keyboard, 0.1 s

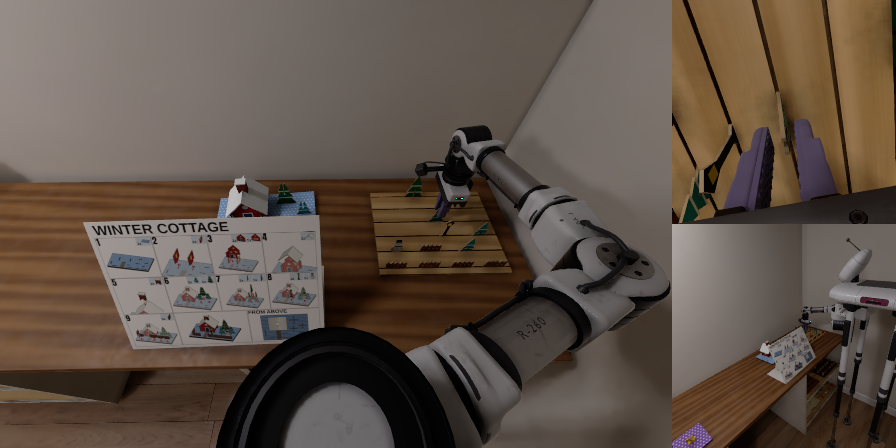R 291 601 507, 0 100 -1, -2 1 100, 18. Base. Head 0 53. Camera 664, 0 80 61, 100 0 0

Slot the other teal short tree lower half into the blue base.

> f2
